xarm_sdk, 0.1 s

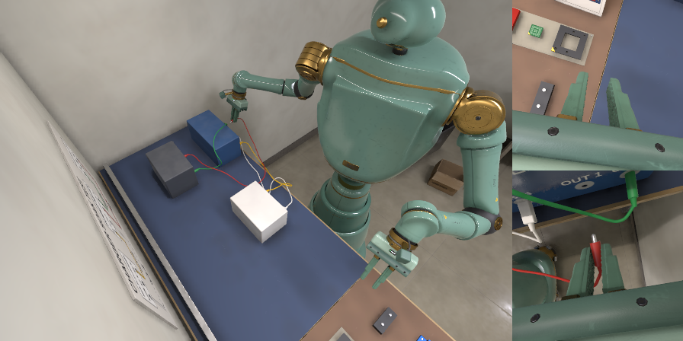R 49 -634 877, 30 -10 -95, -27 -96 1, 10. L 485 206 1015, 64 -11 -76, -17 -99 0, 24. Base. Camera 841 116 1778, -50 -39 -77, -58 81 -3
right.set_servo_cartesian([48.8, -634.4, 876.8, 179.3, -18.3, -15.6])
right.set_gripper_position(80)
left.set_servo_cartesian([485.0, 205.9, 1015.4, 179.6, -40.2, -9.4])
left.set_gripper_position(188)
base.move(0.0, 0.0, 0.0)

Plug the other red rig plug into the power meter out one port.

right.set_servo_cartesian([72.1, -641.6, 885.5, 179.8, -18.9, -15.7])
right.set_gripper_position(3)
left.set_servo_cartesian([485.3, 205.6, 1015.1, 179.6, -40.2, -9.4])
